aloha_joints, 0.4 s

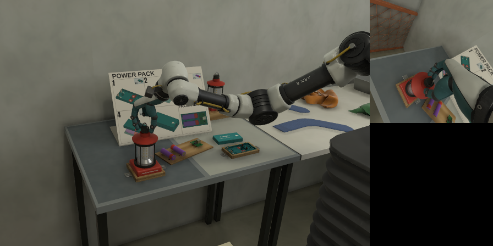R joints 26 41 84 8 -89 52, 484 -583 175, -1 -1 -100, 47 -88 0, 36, tips 15 21 124, 24 72 125, 6 73 125, -10 41 63, -22 40 57. Torso joints 381. Base. Camera 896 352 658, -47 -78 -41, -86 50 4
[0.454, 0.718, 1.464, 0.145, -1.551, 0.909, 0.38, 0.015, 0.021, 0.124, 0.024, 0.072, 0.125, 0.006, 0.073, 0.125, -0.010, 0.041, 0.063, -0.022, 0.040, 0.057, 0.381, 0.000, 0.000, 0.000]

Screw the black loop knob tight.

[0.265, 1.033, 1.517, 0.882, -1.159, 0.229, 0.37, 0.015, 0.022, 0.124, 0.024, 0.072, 0.125, 0.006, 0.073, 0.125, -0.010, 0.041, 0.066, -0.022, 0.040, 0.059, 0.381, 0.000, 0.000, 0.000]
